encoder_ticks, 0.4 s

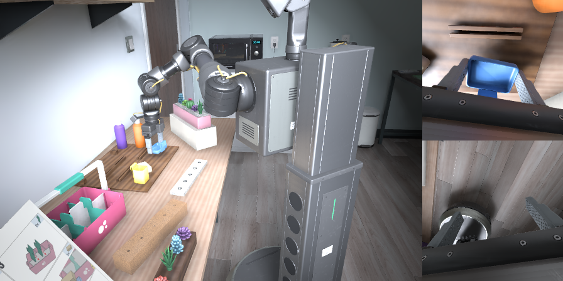R joints 97 53 -110 98 -75 2 134, 506 -417 35, 0 0 -100, 0 -100 0, 110. L joints 106 -16 124 105 58 8 44, 502 371 44, 0 0 -100, 65 -76 0, 79. Torso joints 633. Camera -721 677 604, 83 -39 -40, -44 -90 -4
3153,2655,796,3161,1192,2074,3573,110,3259,1862,3458,3246,2709,2136,2550,79,633

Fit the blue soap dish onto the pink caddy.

3153,2655,796,3162,1192,2074,3573,110,3343,1934,3391,3363,2724,2178,2618,77,634
